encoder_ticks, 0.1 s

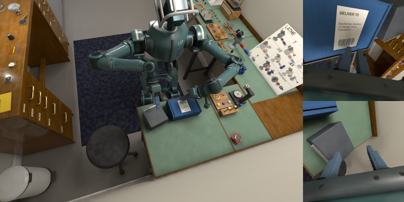R joints 113 51 -88 117 -108 80 -26, 515 -175 174, 71 6 -71, 70 5 71, 60. L joints 95 29 -80 85 -59 79 59, 469 8 102, -17 -57 -81, 7 -82 56, 13. Torso joints 250. Base. Camera 834 -306 897, -43 13 -89, 18 98 6
3336,2623,1046,3380,823,2955,1757,60,3129,2376,1143,3020,1372,2946,2719,13,250,0,0,2048

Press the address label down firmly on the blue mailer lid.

3337,2623,1046,3380,823,2955,1757,60,3152,2404,1161,3006,1397,2993,2704,38,250,0,0,2048
